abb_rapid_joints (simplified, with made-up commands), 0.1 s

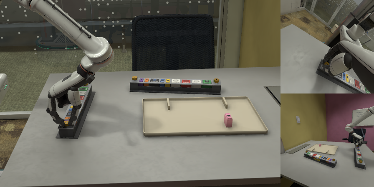R joints 24 39 89 -43 108 134, 475 -244 66, 0 0 -100, -99 17 0, 12, tips 23 50 176, 33 80 176, 9 88 178, -14 61 80, -31 60 72. Torso joints 451. Base. Camera 624 -1525 741, 9 91 -41, 99 -11 -2
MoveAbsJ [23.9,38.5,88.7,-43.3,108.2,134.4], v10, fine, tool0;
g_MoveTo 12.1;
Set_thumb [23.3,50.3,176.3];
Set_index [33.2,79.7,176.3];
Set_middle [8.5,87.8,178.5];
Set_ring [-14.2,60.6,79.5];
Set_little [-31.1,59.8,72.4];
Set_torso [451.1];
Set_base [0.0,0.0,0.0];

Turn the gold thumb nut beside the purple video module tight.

MoveAbsJ [23.9,38.5,88.7,-43.1,108.3,134.5], v20, fine, tool0;
g_MoveTo 0.3;
Set_thumb [24.2,67.3,170.3];
Set_index [32.2,75.7,175.3];
Set_middle [7.9,72.6,172.1];
Set_ring [-14.7,60.4,79.6];
Set_little [-30.0,58.9,72.9];
Set_base [0.1,0.1,0.0];
